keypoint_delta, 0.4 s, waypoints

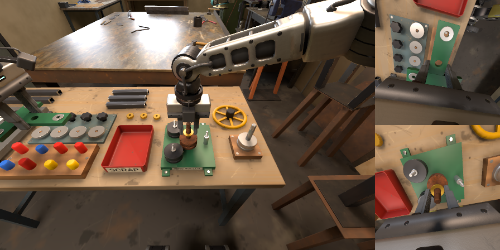R 3 346 314, 0 100 0, 100 0 1, 33. L -392 253 269, 0 100 0, 1 0 -100, 38. Base. Head 0 46. Camera 1233, 0 72 70, 100 0 0

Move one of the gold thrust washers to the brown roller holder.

R513439499532499499467499499 L500498500501499510501499489 B500500500 E500499
